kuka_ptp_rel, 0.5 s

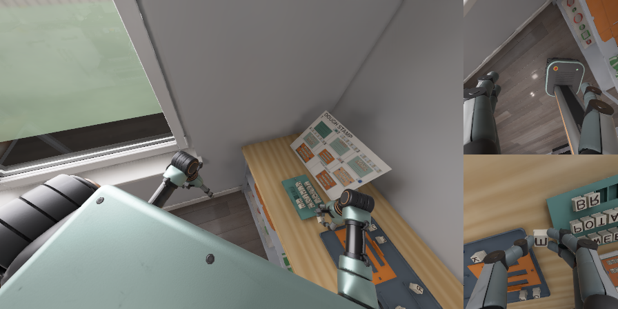R joints 4 9 91 9 -96 -24, 442 -288 95, 0 0 -100, 91 42 0, 18, tips 0 -17 145, 12 18 146, -12 17 146. L joints -17 17 122 17 -104 99, 322 290 154, 0 0 -100, 0 -100 0, 126, tips 0 75 145, 12 -74 147, -12 -74 147. Torso joints 892. Base. Camera 119 28 844, 54 23 -81, 39 -92 0

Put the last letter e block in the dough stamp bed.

R: PTP_REL {A1 10.06, A2 -10.46, A3 -12.48, A4 -10.71, A5 2.65, A6 47.01}
R: GRIP(2.5)
R: SET_thumb({thumb_x 0.0, thumb_y 0.5, thumb_z -0.9})
R: SET_index({index_x 0.0, index_y -1.0, index_z -0.2})
R: SET_middle({middle_x 0.0, middle_y -1.0, middle_z -0.2})
L: PTP_REL {A1 -0.06, A2 0.01, A3 0.08, A4 -0.01, A5 0.01, A6 0.02}
